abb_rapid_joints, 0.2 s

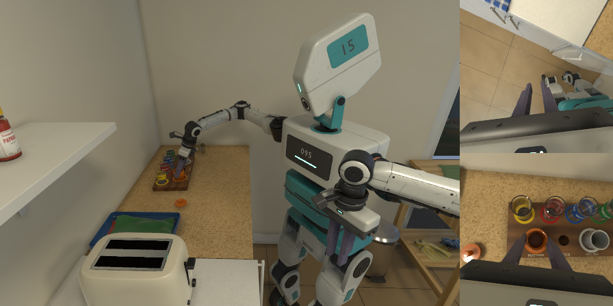R joints 69 93 -74 104 73 -71 52, 427 -571 58, 30 -22 -93, -61 -79 0, 53. L joints 145 68 -118 134 -60 95 -119, 289 269 198, 0 0 -100, -1 -100 0, 24. Torso joints 396. Base. Camera 741 542 729, -43 -78 -45, -87 49 -3
T_ROB_R: MoveAbsJ [68.5,93.2,-73.6,104.2,72.9,-70.7,52.3], vmax, fine, tool0;
T_ROB_R: g_MoveTo 52.7;
T_ROB_L: MoveAbsJ [144.8,68.4,-117.8,133.7,-60.2,94.9,-118.7], vmax, fine, tool0;
T_ROB_L: g_MoveTo 24.0;
Set_torso [395.8];
Set_base [0.0,0.0,0.0];

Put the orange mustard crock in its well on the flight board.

T_ROB_R: MoveAbsJ [68.1,93.0,-73.9,103.8,72.6,-69.8,52.4], vmax, fine, tool0;
T_ROB_R: g_MoveTo 49.0;
T_ROB_L: MoveAbsJ [144.6,68.1,-117.8,133.5,-60.2,94.8,-118.7], vmax, fine, tool0;
